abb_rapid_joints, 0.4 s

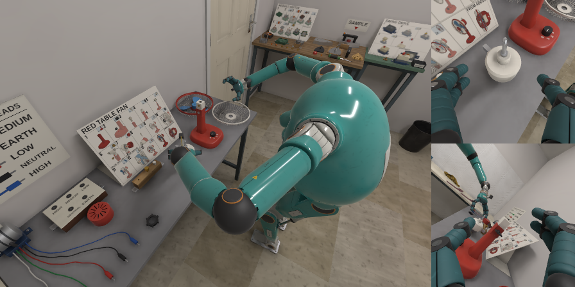R joints 73 68 -80 83 26 71 90, 501 -131 224, -1 96 28, 64 -21 74, 89, tips 0 -54 146, 12 53 147, -12 53 147. L joints 48 96 -46 112 -61 30 -131, 497 293 123, 43 -57 -70, -80 -60 0, 110, tips 0 64 146, 12 -62 147, -12 -63 147. Torso joints 433. Base. Camera 88 746 796, 34 -61 -71, -86 -51 2
T_ROB_R: MoveAbsJ [73.4,67.6,-79.9,83.3,26.0,71.1,89.8], vmax, fine, tool0;
T_ROB_R: g_MoveTo 89.5;
T_ROB_R: Set_thumb [0.0,-54.0,145.6];
T_ROB_R: Set_index [11.5,52.6,146.8];
T_ROB_R: Set_middle [-11.5,52.6,147.0];
T_ROB_L: MoveAbsJ [48.1,96.2,-46.1,112.4,-61.4,29.8,-131.0], vmax, fine, tool0;
T_ROB_L: g_MoveTo 109.7;
T_ROB_L: Set_thumb [0.0,64.2,145.7];
T_ROB_L: Set_index [11.5,-62.5,146.8];
T_ROB_L: Set_middle [-11.5,-62.6,146.6];
Set_torso [432.8];
Set_base [0.0,0.0,0.0];

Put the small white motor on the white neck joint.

T_ROB_R: MoveAbsJ [73.5,67.5,-79.9,83.2,25.9,71.2,89.7], vmax, fine, tool0;
T_ROB_R: g_MoveTo 90.0;
T_ROB_R: Set_thumb [0.0,-54.0,145.3];
T_ROB_R: Set_index [11.5,52.3,146.7];
T_ROB_R: Set_middle [-11.5,52.4,146.9];
T_ROB_L: MoveAbsJ [47.3,96.7,-47.0,112.9,-63.1,28.1,-129.6], vmax, fine, tool0;
T_ROB_L: g_MoveTo 110.1;
T_ROB_L: Set_thumb [0.0,64.4,145.7];
T_ROB_L: Set_index [11.5,-62.8,146.8];
T_ROB_L: Set_middle [-11.5,-63.1,146.9];
Set_base [0.0,0.1,0.0];
